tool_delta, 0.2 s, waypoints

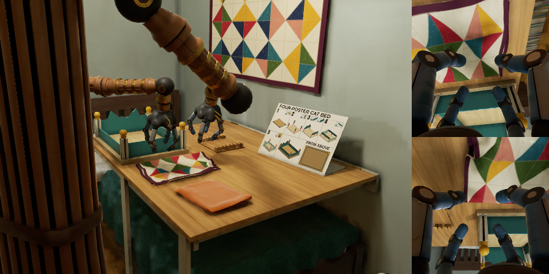R -5 491 1680, -18 94 29, -95 -24 20, 79, tips 0 -49 179, 50 0 179, 0 49 179, -49 0 179. L -201 500 1537, -11 98 19, -39 13 -91, 76, tips 0 48 179, 47 0 179, 0 -47 179, -48 0 179. Base. Camera 645, 0 29 96, 100 -2 0

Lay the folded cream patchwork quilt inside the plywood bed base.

R492510516500500500499t500500500i500500500m500500500r500500500 L484491514502497497502t500501500i501500500m500499500r499500500 B500500500
